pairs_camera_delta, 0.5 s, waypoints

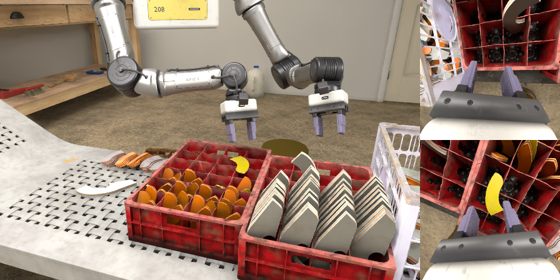R 91 -9 956, 12 99 -4, -96 10 -25, 49. L 329 -26 918, 1 99 -14, -81 9 58, 48. Base. Camera 825, 0 -93 -37

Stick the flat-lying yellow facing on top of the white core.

R: position x=+2 y=+55 z=+5 rotation rx=-0.4 ry=-0.4 rz=-0.3 | L: position x=+0 y=+0 z=+0 | base forward=+0 left=+0 turn_left=+0.0
